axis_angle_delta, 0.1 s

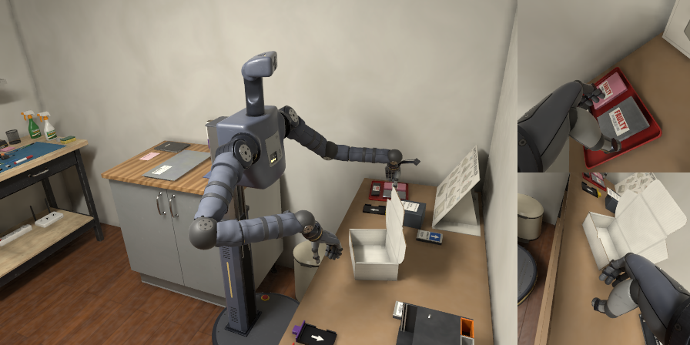R 388 -219 955, -1 0 -100, 45 89 -1, 35, tips 15 22 125, 21 72 125, 4 72 126, -12 72 121, -28 75 109. L 515 597 876, 0 1 -100, 12 -99 -1, 84, tips 15 3 124, 21 -96 125, 4 -96 125, -13 -97 122, -27 -97 106. Base. Camera 730 -1289 1789, -43 81 -41, 89 44 -7

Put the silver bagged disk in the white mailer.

right position: 0.0 0.0 0.0; gripper: 3.5; thumb: 0.0 0.0 0.0; index: 0.0 0.0 0.0; middle: 0.0 0.0 0.0; ring: 0.0 0.0 0.0; little: 0.0 -0.1 0.0
left position: 0.1 0.0 -0.7; gripper: 8.4; thumb: 0.0 0.0 0.0; index: 0.0 0.0 0.0; middle: 0.0 0.0 0.0; ring: 0.0 0.0 0.0; little: 0.0 0.0 0.0
base: 0.0 0.0 0.0
